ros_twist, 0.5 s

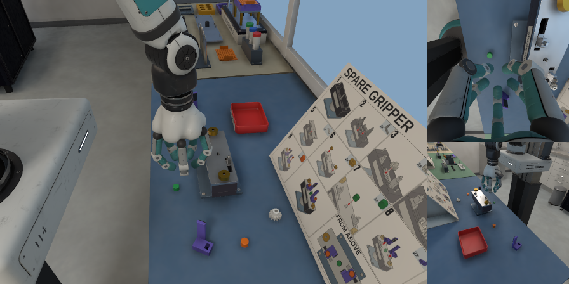R 323 211 103, 0 1 -100, 66 -75 0, 35, tips 0 -25 147, 24 -8 146, 15 20 146, -15 20 147, -23 -8 146. Camera 364 -261 548, 4 77 -64, 100 -6 0

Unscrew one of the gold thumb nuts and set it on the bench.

twist: {linear: {x: 0.073, y: -0.033, z: 0.053}, angular: {x: 0.00, y: 0.00, z: -1.71}}
gripper: {position: 0.035}
thumb: {thumb_x: 0.000, thumb_y: 0.000, thumb_z: 0.000}
index: {index_x: 0.000, index_y: 0.000, index_z: 0.000}
middle: {middle_x: 0.000, middle_y: 0.000, middle_z: 0.000}
ring: {ring_x: 0.000, ring_y: 0.000, ring_z: 0.000}
little: {little_x: 0.000, little_y: 0.000, little_z: 0.000}
